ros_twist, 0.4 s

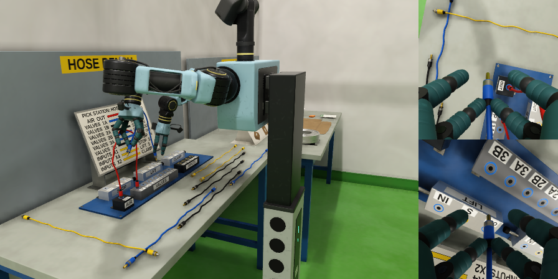R 503 -72 148, 20 13 -97, -55 84 0, 41, tips 19 -29 131, 19 29 131, -19 10 131, -19 -9 131. L 391 267 281, -6 35 -94, 98 20 1, 40, tips 19 28 131, 19 -28 131, -19 -10 131, -19 10 131. Base. Camera -355 1143 574, 43 -87 -25, -90 -43 -2

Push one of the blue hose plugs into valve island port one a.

right_twist: {linear: {x: 0.107, y: 0.066, z: -0.079}, angular: {x: 0.03, y: -0.05, z: -0.37}}
right_gripper: {position: 0.041}
right_thumb: {thumb_x: 0.000, thumb_y: 0.000, thumb_z: 0.000}
right_index: {index_x: 0.000, index_y: 0.000, index_z: 0.000}
right_middle: {middle_x: 0.000, middle_y: 0.000, middle_z: 0.000}
right_ring: {ring_x: 0.000, ring_y: 0.000, ring_z: 0.000}
left_twist: {linear: {x: 0.038, y: -0.008, z: 0.049}, angular: {x: 0.26, y: 0.07, z: 0.10}}
left_gripper: {position: 0.040}
left_thumb: {thumb_x: 0.000, thumb_y: 0.000, thumb_z: 0.000}
left_index: {index_x: 0.000, index_y: 0.000, index_z: 0.000}
left_middle: {middle_x: 0.000, middle_y: 0.000, middle_z: 0.000}
left_ring: {ring_x: 0.000, ring_y: 0.000, ring_z: 0.000}
cmd_vel: {linear: {x: 0.000, y: 0.000}, angular: {z: 0.000}}
